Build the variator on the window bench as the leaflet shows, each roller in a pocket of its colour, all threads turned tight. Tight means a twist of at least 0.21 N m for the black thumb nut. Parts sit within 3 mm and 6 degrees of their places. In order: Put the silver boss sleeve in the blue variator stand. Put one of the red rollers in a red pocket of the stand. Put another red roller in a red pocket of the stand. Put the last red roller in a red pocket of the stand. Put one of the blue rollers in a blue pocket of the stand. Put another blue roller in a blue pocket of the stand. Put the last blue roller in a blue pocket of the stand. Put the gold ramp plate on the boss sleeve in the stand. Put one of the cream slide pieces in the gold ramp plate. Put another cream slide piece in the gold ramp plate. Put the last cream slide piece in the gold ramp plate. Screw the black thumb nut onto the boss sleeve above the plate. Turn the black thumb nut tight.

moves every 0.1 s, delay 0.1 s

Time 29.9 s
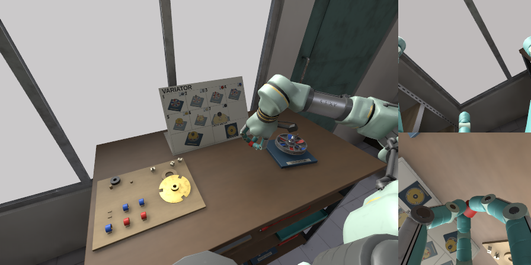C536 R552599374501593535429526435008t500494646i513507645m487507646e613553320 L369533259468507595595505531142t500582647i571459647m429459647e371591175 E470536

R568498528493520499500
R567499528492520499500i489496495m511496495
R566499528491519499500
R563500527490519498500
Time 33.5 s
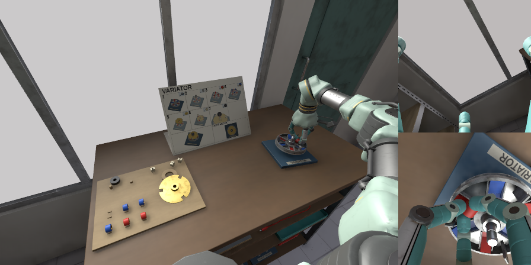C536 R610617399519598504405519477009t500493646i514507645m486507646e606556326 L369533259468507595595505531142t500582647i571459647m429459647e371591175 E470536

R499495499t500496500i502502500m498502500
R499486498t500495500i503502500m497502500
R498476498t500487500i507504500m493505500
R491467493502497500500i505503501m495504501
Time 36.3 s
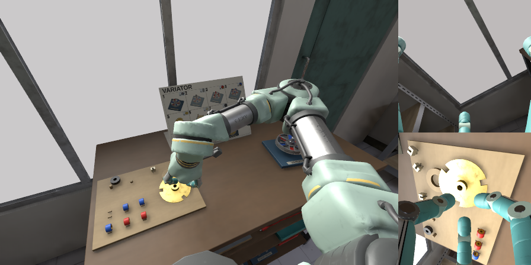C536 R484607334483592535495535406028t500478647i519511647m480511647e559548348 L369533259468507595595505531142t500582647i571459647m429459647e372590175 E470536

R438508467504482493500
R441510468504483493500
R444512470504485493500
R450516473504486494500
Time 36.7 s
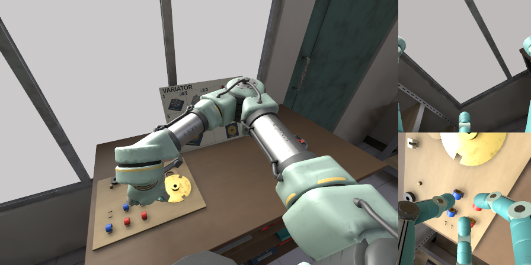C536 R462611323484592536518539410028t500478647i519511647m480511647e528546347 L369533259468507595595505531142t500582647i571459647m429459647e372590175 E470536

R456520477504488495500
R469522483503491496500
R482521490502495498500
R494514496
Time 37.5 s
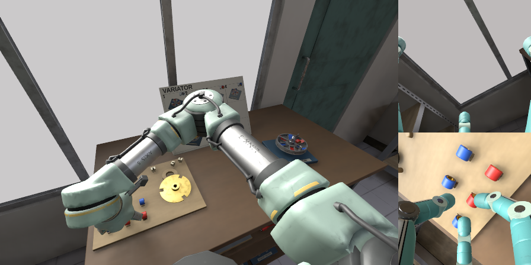C536 R446621315485591538535541416028t500478647i519511647m480511647e504551339 L369533259468507595595505531142t500582647i571459647m429459647e372590175 E470536

hold
R501499500
R502499501
hold
hold
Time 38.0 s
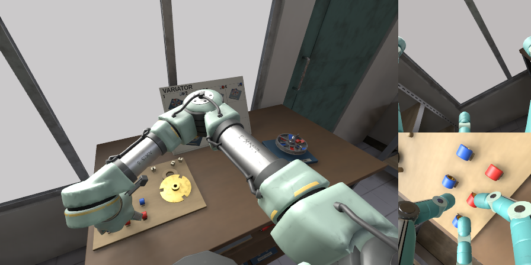C536 R446621315485591538535541416028t500478647i519511647m480511647e504551339 L369533259468507595595505531142t500582647i571459647m429459647e372590175 E470536

R502499500
hold
hold
R501506500500500501500
R501513500500499501500
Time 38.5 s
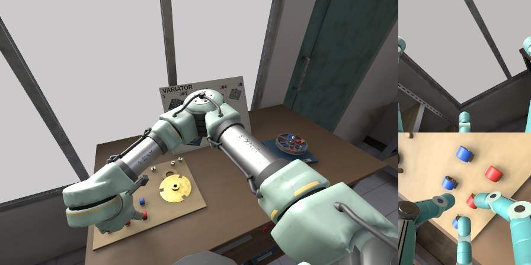C536 R446621315485591538535541416028t500478647i519511647m480511647e505551339 L369533259468507595595505531142t500582647i571459647m429459647e372590175 E470536

R501518500
R501517500499499501500e499512500
R500511500
hold
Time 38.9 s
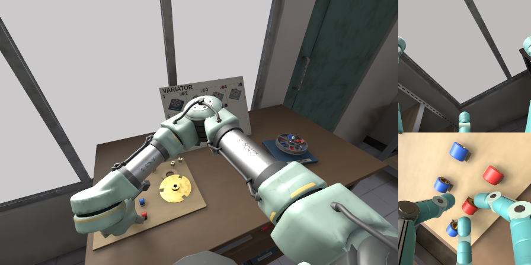C536 R446628315484591538535541416028t500478647i519511647m480511647e505556340 L369533259468507595595505531142t500582647i571459647m429459647e372590175 E470536

hold
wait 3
R502498499
hold
hold
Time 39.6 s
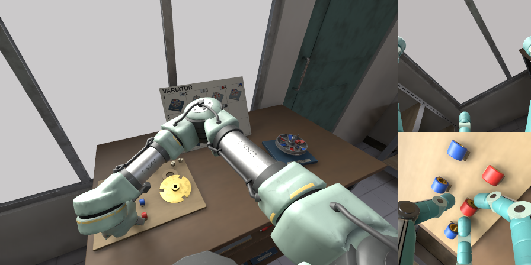C536 R446629315484591537535541416028t500478647i519511647m480511647e505557340 L369534259468507595595505531142t500582647i571459647m429459647e372591175 E470536

hold
Rt500505500i496498500m504498500
Rt500506500
Rt500506500i495498500m505498500
Rt500506500i495497500m505498500
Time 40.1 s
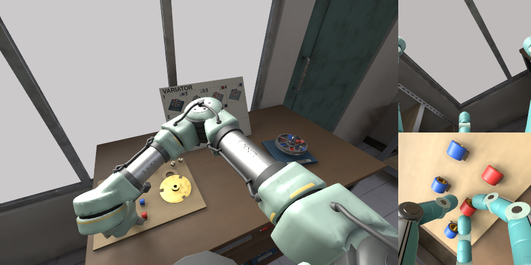C536 R446629315484591537535541416021t500483647i516509647m483509647e505556340 L369534259468507595595505531142t500582647i571459647m429459647e372591175 E470536

Rt500506500i495497500m504498500
Rt500506500i499499500m502499500
Rt500506499i500500499m500500499
R501498500t500506499
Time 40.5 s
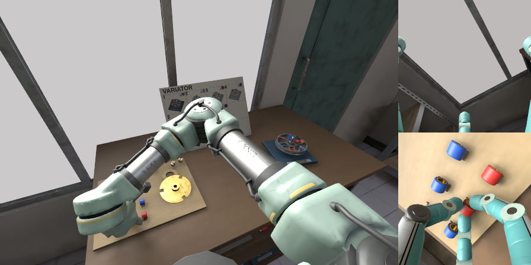C536 R446629315484591537535541416013t500489647i514508648m485508647e505556340 L369534259468507595595505531142t500582647i571459647m429459647e372591175 E470536

Rt500503499i494497498m505497498
Rt500505497i489494495m510494496
Rt500507495i485492493m514493493
Rm513494494
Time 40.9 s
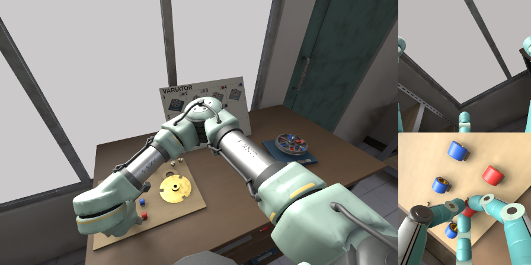C536 R446628315484591537535541416009t500492646i513506647m486507647e505556340 L369534259468507595595505531142t500582647i571459647m429459647e372591175 E470536

R501497499i487495494m513495494
R502488500
R503477501
R510464505500499500500
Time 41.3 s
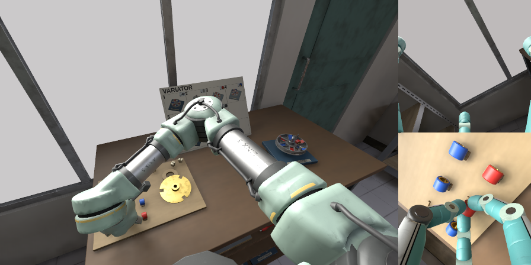C536 R446626315484591537535541416008t500493645i513506647m487507646e505556340 L369534259468507595595505531142t500582647i571459647m429459647e372591175 E470536

R518458509
R531459517500498500500
R542465524499497500500i486496493m514496493
R552474530499497500500
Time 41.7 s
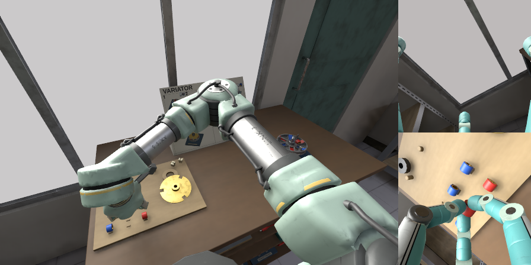C536 R451614318483591537536541416008t500493645i513506647m487507646e512546342 L369534259468507595595505531142t500582647i571459647m429459647e372591175 E470536

R557481532499496500500
R560487534500496500500t500504498m513496494
R561489534500496499500
R561490535500497498500
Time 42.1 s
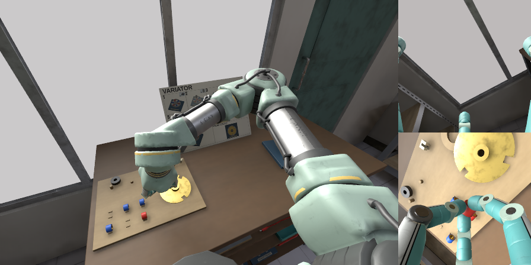C536 R473606331481592535541540418008t500493645i513506647m487507646e538541348 L369533259468507595595505531142t500582647i571459647m429459647e372591175 E470536

R561491535500497497500i486496493
R561492535501497496500
R561492535502497495500m514497493
R561493535502497494500
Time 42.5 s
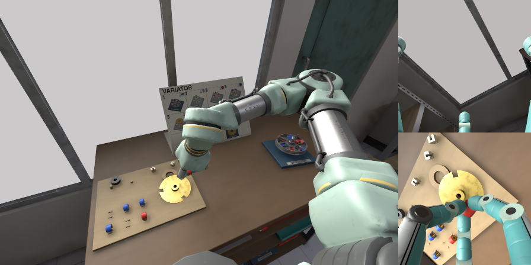C536 R494603344483592535545539420008t500493645i513506647m487507646e568541345 L369533259468507595595505531142t500582647i571459647m429459647e372591175 E470536

R561493535502498494500e560500473
R561494535503498493500
R561494535503498493500t500503499i486497493
R561494535503498492500
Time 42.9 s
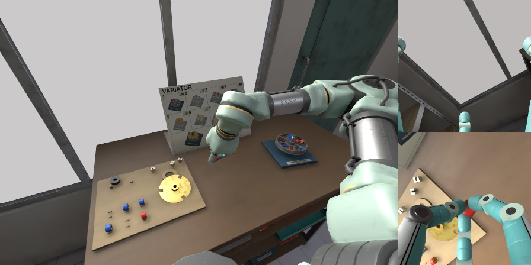C536 R516601357489592537551537422008t500493645i513506647m487507646e591541336 L369533259468507595595505531142t500582647i571459647m429459647e372591175 E470536

R561495535502498492500
R561495535501497493500
R561496535500497494500i485497493
R561496535498497496500
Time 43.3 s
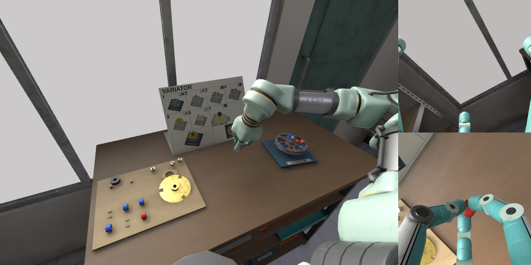C536 R535600369495592538555534424008t500493645i513506647m487507646e606546326 L369533259468507595595505531142t500582647i571459647m429459647e371591175 E470536

R561496535497497497500
R561496535496496498500
R561497536495495499500
R560498535493495501500t500502499m515497493
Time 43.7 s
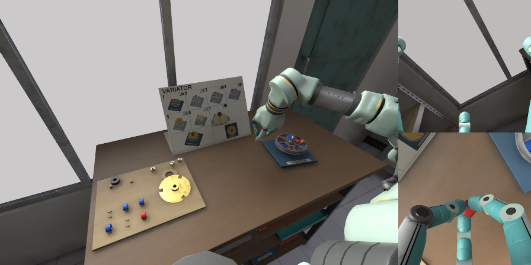C536 R560599384497594534560529425008t500493645i512507647m487507646e614550318 L369533259468507595595505531142t500582647i571459647m429459647e371591175 E470536

R559500535491495503500
R557501533491496504500e491492509
R554504531491496504500
R548509528493496503500
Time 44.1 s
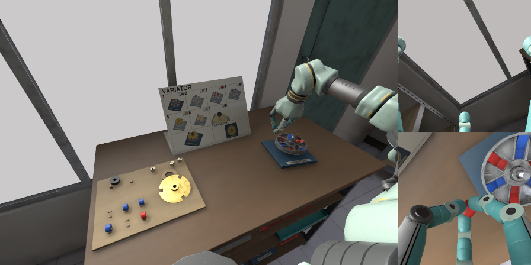C536 R581600396491597522563523426008t500493645i512507647m487507646e614550318 L369533259468507595595505531142t500582647i571459647m429459647e371591175 E470536

R541515523494497502500
R527520515496498501500
R514520507
R505514501
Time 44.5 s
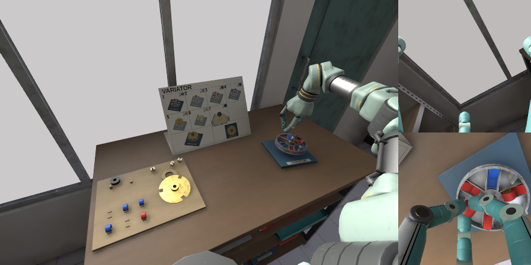C536 R594606404487598514566519427008t500493645i512507647m487507646e607548324 L369533259468507595595505531142t500582647i571459647m429459647e371591175 E470536

hold
hold
Rt500501499
hold
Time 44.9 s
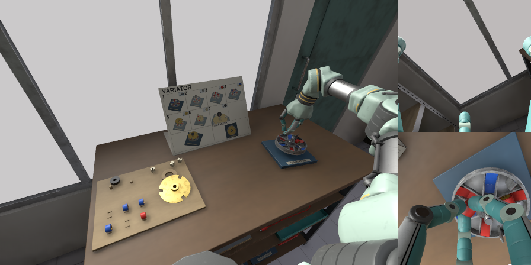C536 R594609404488598514566519427008t500493645i512507647m487507646e606549325 L369533259468507595595505531142t500582647i571459647m429459647e371591175 E470536

hold
hold
R499499499
R498498498
hold
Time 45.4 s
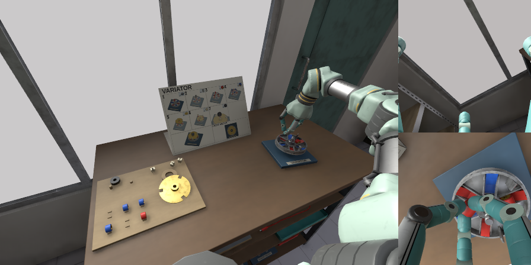C536 R594609404488598514566519427008t500493645i512507647m487507646e606549325 L369533259468507595595505531142t500582647i571459647m429459647e371591175 E470536

R499498498
Ri485497492
hold
hold
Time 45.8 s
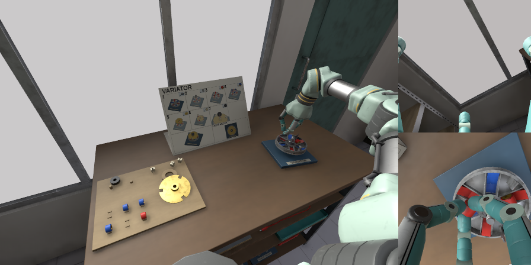C536 R594609404488598514566519427008t500493645i512507647m487507646e606550325 L369533259468507595595505531142t500582647i571459647m429459647e371591175 E470536

R500505499501500500500t500501500
R500511499
R500515499501500499500
R500514499
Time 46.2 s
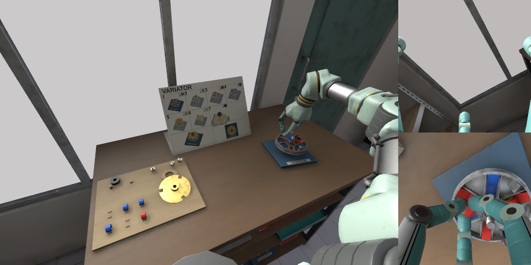C536 R594611404488598515566519427008t500492646i512507646m487507646e607550325 L369533259468507595595505531142t500582647i571459647m429459647e371591175 E470536

R500513499
R500510499501500500500
R500506498
Ri485497493
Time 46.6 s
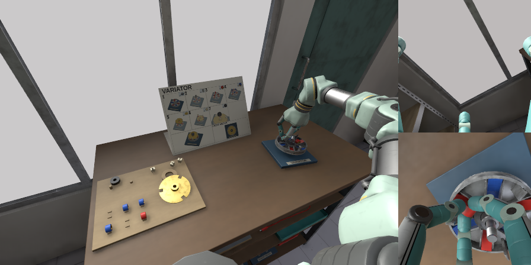C536 R594616404488598515566519427008t500492646i512507646m487507646e607552325 L369533259468507595595505531142t500582647i571459647m429459647e371591175 E470536

hold
hold
Ri489497495m511497495
R500497499i496499499m504499499
Rt500499500i501500500m499500500
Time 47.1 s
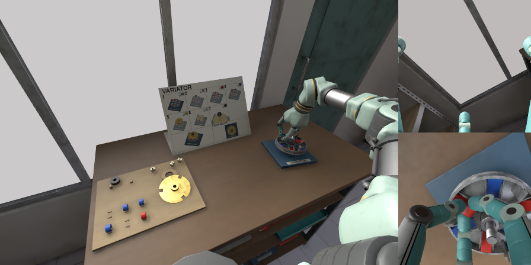C536 R594617404488598516566520427009t500492646i513507647m487507646e607552325 L369533259468507595595505531142t500582647i571459647m429459647e371591175 E470536

R500495499t500498500i502501500m498501500
R500486499t500496500i502502499m497502499
R498476498t500495500i503502499m497503499
R490465493502501499500t500488501i506505500m493505500
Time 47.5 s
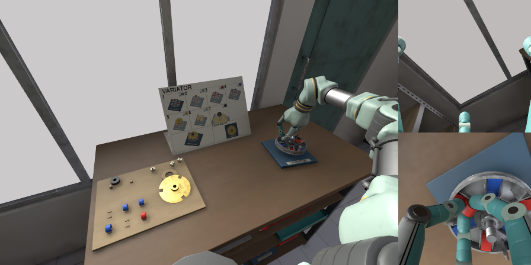C536 R594616404488598516566519427013t500490646i515507647m484508647e607552325 L369533259468507595595505531142t500582647i571459647m429459647e371591175 E470536

R479462485504502498500i504503500m496503500
R465468477506503497500m499501500
R455479470508504496500t500497500m501500500
R446490465509505496500
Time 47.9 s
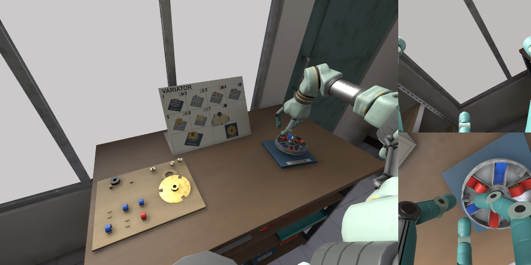C536 R588604400491598520565521427028t500479647i519511646m480512646e611550320 L369533259468507595595505531142t500582647i571459647m429459647e371591175 E470536

R440495462510505496500
R437498460510505497500
R436500459508505499500e494494505
R435500459506505501500
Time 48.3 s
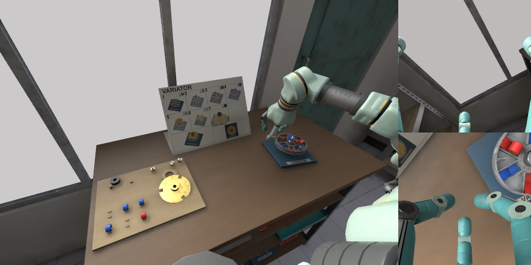C536 R571602390497595531562526426029t500478647i519511646m481512646e615552316 L369533259468507595595505531142t500582647i571459647m429459647e371591175 E470536

R436500459504504503500
R436502459502504504500
R437503460501504506500
R437504460500503507500
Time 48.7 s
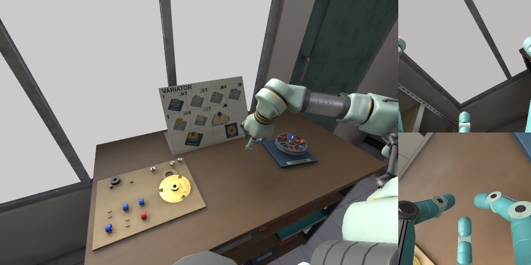C536 R545602374498592539557533425029t500478647i519511646m481512646e610548322 L369533259468507595595505531142t500582647i571459647m429459647e371591175 E470536

R438504460498503508500e463486529
R438504460497503509500
R438504461497503509500
R438505461497503508500
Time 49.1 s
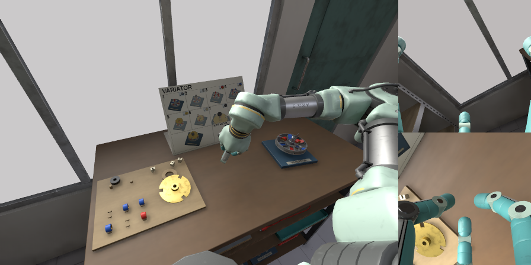C536 R522604359492592538551537422029t500478647i519511646m481512646e597543332 L369533259468507595595505531142t500582647i571459647m429459647e371591175 E470536

R438506461498503507500
R438506460498504506500
R438507461498504505500
R438508461499504504500e417501519
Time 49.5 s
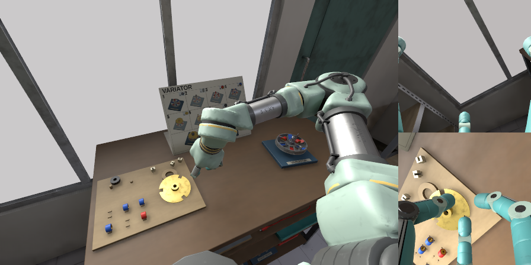C536 R499606345485592536544539419029t500478647i519511646m481512646e574542343 L369533259468507595595505531142t500582647i571459647m429459647e371590175 E470536

R439508461499504503500e412502511
R440509462500504502500e412502504
R443512464500504501500
R449517467500504501500
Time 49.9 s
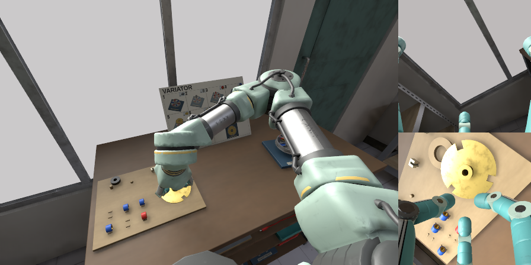C536 R477610331484592536538539417029t500478647i519511646m481512646e544542348 L369533259468507595595505531142t500582647i571459647m429459647e372591175 E470536

R456521471500503501500
R468523479500502501500
R481523487
R493517494500501500500
